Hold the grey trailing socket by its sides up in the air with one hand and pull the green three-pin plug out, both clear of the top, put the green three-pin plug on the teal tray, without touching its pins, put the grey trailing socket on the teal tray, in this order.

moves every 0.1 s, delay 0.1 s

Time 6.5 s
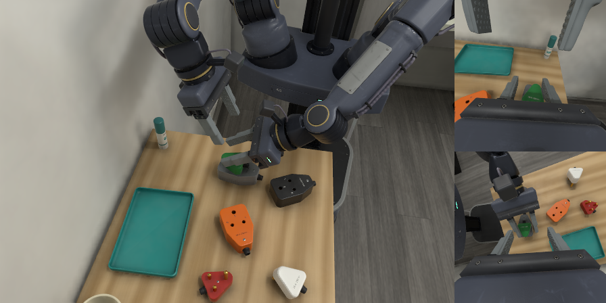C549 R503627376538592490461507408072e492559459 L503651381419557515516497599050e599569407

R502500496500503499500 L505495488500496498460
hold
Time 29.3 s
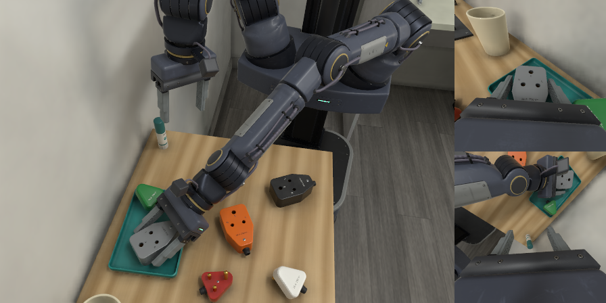C549 R480623383490599491420486442072e505552464 L461671334429549450443500582074e554612415

L513478508
L516474510500499500500
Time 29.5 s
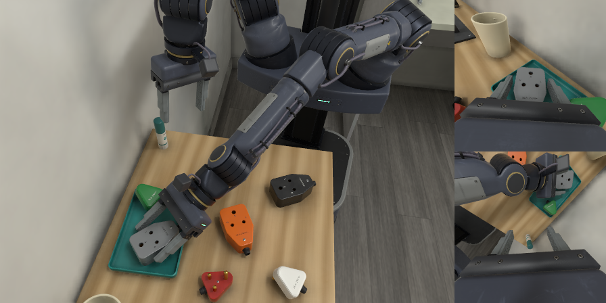C549 R480623383490599491420486442072e505552464 L463668335429549450443500582074e556608414

L518468513
L520465515
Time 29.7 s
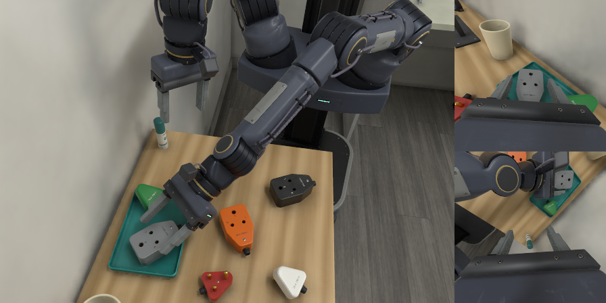C549 R480623383490599491420486442072e505552464 L466662337429549449442500582074e559599413

L522463515
L522464514
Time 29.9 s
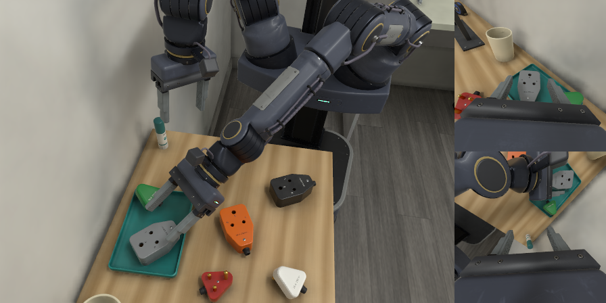C549 R480623383490599491420486442072e505552464 L470654341429549449442500582074e564590413

L519470512
L516474511
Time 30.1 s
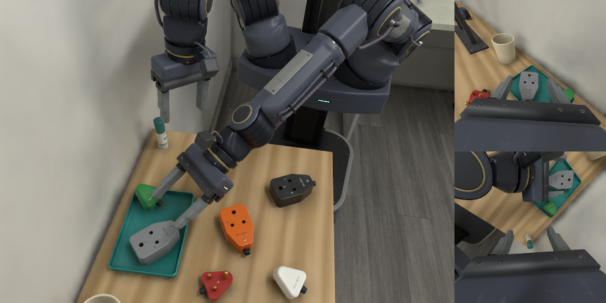C549 R481623383490599491420486442072e505552464 L474647343429549449442500582074e570582413

L513480508
L509485506
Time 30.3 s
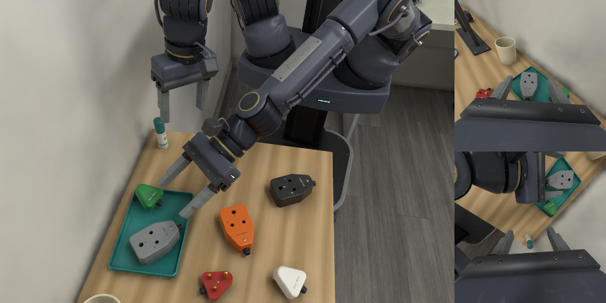C549 R481623383490599491420486442072e505552464 L477642345429549450442500582074e573576415

L505492504
L502498502
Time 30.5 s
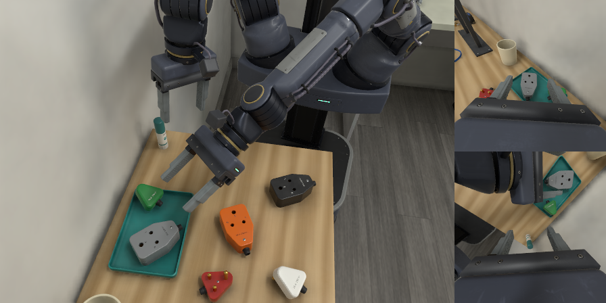C549 R481623383490599491420486442072e505552464 L478640346429549450442500582074e575573417

hold
hold
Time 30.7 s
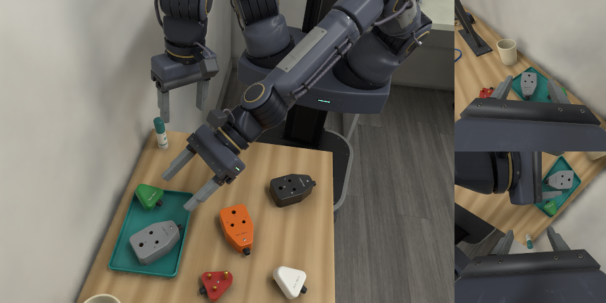C549 R481623383490599491420486442072e505552464 L478640346429549450442500582074e575572417

hold
hold
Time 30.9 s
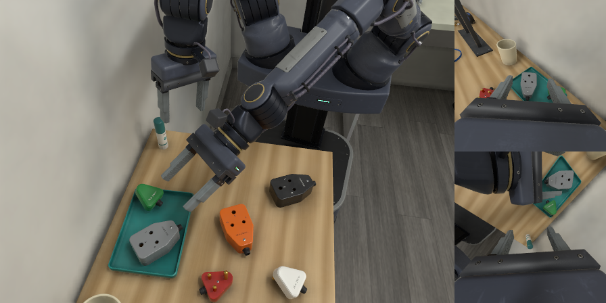C549 R481623383490599491420486442072e505552464 L478640346429549450442500582074e575572417

hold
hold
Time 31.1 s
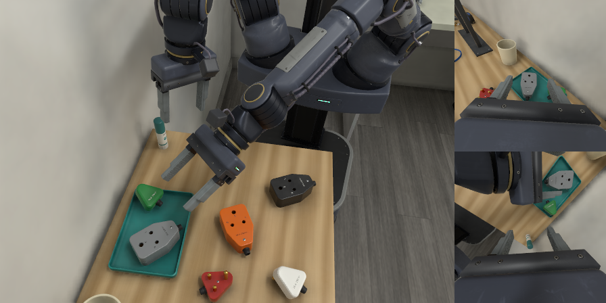C549 R481623383490599491420486442072e505552464 L478640346429549450442500582074e575572417

hold
hold
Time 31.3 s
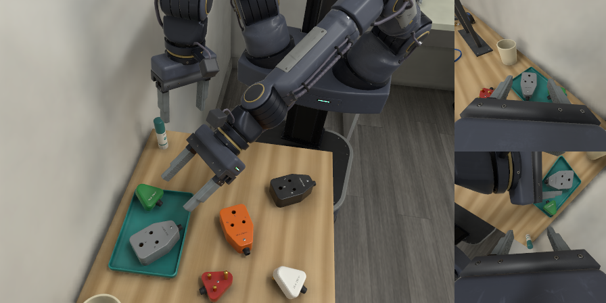C549 R481623383490599491420486442072e505552464 L478640346429549450442500582074e575572417

done
